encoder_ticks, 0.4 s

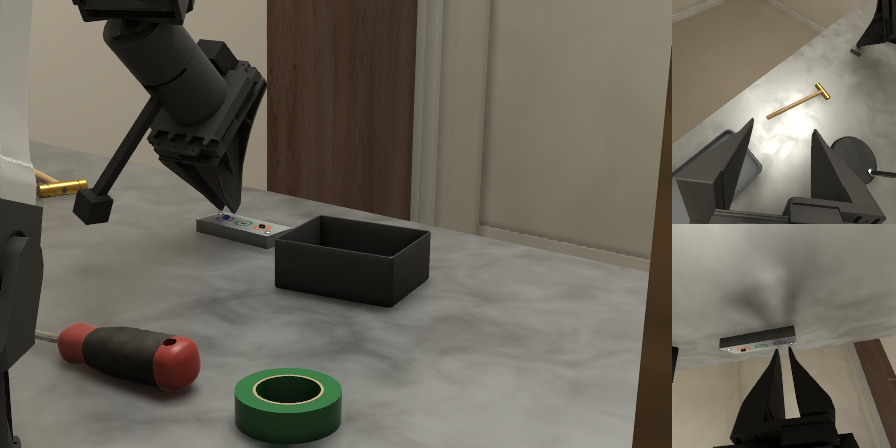R joints 37 19 112 8 110 21, 449 -56 29, 70 10 -71, -16 99 -1, 13. L joints -33 -10 137 34 43 106, 369 315 118, 58 -50 -65, -72 -68 -12, 75. Camera -179 -813 291, 69 67 -28, 70 -71 2
2474,2269,3322,2135,3298,2286,13,1678,1935,3607,2437,2538,3255,75

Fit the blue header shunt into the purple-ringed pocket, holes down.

2462,2292,3245,2242,3267,2296,13,1678,1935,3607,2437,2538,3255,75
